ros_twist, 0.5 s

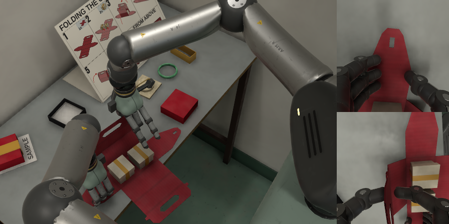R 600 -163 107, 1 0 -100, -97 23 -1, 9, tips 0 -18 129, 23 102 130, 0 9 131, -23 103 129. L 581 37 20, 0 -1 -100, 98 -22 0, 34, tips 0 27 145, 23 -26 146, 0 -25 146, -23 -25 147. Base. Camera 101 373 1089, 34 -51 -79, -83 -55 0

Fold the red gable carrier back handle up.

right_twist: {linear: {x: 0.000, y: 0.000, z: 0.000}, angular: {x: 0.00, y: 0.00, z: 0.00}}
right_gripper: {position: 0.000}
right_thumb: {thumb_x: 0.000, thumb_y: 0.026, thumb_z: -0.015}
right_index: {index_x: 0.000, index_y: -0.013, index_z: 0.011}
right_middle: {middle_x: 0.000, middle_y: -0.035, middle_z: -0.027}
right_ring: {ring_x: 0.000, ring_y: -0.012, ring_z: 0.010}
left_twist: {linear: {x: 0.000, y: 0.000, z: 0.000}, angular: {x: 0.00, y: 0.00, z: 0.00}}
left_gripper: {position: 0.037}
left_thumb: {thumb_x: 0.000, thumb_y: 0.000, thumb_z: 0.000}
left_index: {index_x: 0.000, index_y: 0.002, index_z: 0.000}
left_middle: {middle_x: 0.000, middle_y: 0.000, middle_z: 0.000}
left_ring: {ring_x: 0.000, ring_y: 0.000, ring_z: 0.000}
cmd_vel: {linear: {x: 0.000, y: 0.000}, angular: {z: 0.000}}
